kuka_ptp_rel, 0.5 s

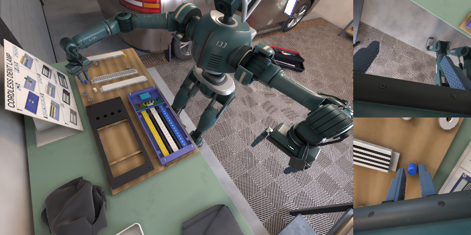R joints 82 45 -89 47 -91 83 -103, 579 -443 866, -1 0 -100, 97 26 -1, 24. L joints 134 85 -107 100 99 -116 16, 352 479 1101, 0 0 -100, 0 -100 0, 110. Torso joints 371. Base. Camera 748 365 1564, -47 -34 -82, -71 69 12

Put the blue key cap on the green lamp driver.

R: PTP_REL {A1 -0.71, A2 -0.36, A3 -0.02, A4 -0.60, A5 0.02, A6 -0.71, A7 -0.26}
